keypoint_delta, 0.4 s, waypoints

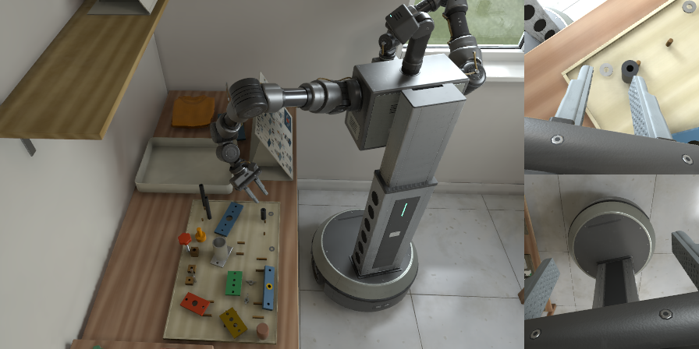R 520 1069 1563, 0 100 0, 98 0 20, 110. L -32 1158 969, 54 77 -34, -72 21 -66, 36. Base. Camera 2063, -2 73 68, 100 2 0

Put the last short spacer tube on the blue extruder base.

R500500500 L508524477511480478495503495 B500500500
